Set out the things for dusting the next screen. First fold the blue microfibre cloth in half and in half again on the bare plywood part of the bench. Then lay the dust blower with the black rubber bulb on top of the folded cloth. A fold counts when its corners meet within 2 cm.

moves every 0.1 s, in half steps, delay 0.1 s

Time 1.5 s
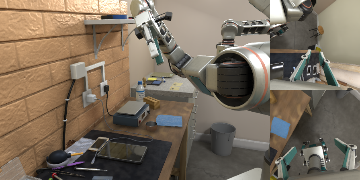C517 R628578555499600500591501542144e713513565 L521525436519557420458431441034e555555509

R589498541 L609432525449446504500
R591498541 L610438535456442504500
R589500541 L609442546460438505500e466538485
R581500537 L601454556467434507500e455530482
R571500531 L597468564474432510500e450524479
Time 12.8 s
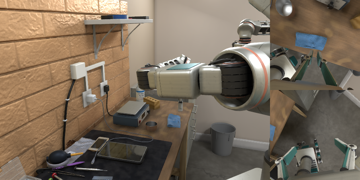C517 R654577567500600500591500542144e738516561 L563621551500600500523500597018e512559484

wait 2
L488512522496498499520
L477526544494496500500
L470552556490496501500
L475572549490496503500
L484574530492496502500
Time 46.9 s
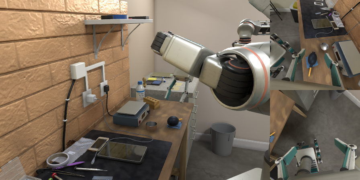C517 R654577567500600500591500542144e738516561 L550600531458578453425500567080e530524496

done
